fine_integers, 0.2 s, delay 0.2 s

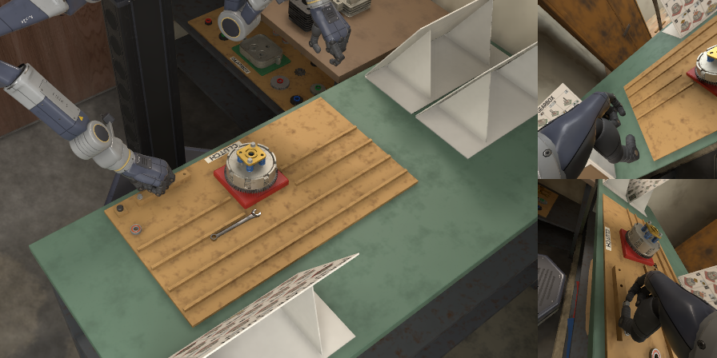R 347 -244 29, 2 3 -100, 50 86 4, 2, tips 18 34 106, 19 57 108, 6 44 66, -10 41 58, -21 40 53. L 363 258 202, 0 0 -100, -100 0 0, 24, tips 16 -20 106, 16 -74 108, 6 -44 74, -10 -40 66, -22 -39 59. Base. Camera 1306 -699 1303, -49 42 -76, 61 79 3
34652,-24420,2880,8175,30244,555,155,1808,3397,10613,1883,5734,10780,621,4371,6587,-965,4080,5848,-2118,3983,5313,36258,25778,20240,-22260,22150,-54,2398,1614,-2020,10644,1627,-7442,10788,616,-4393,7391,-973,-4046,6614,-2153,-3899,5948,0,0,0

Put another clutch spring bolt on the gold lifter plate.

35592,-22277,6070,5474,30884,574,0,1799,3732,10433,1939,5394,10600,620,4415,6528,-1022,4147,5775,-2116,4079,5247,36235,25774,20257,-22259,22148,-60,2443,1615,-2014,10645,1589,-7446,10822,617,-4394,7401,-976,-4052,6621,-2134,-3896,5953,1,-1,3
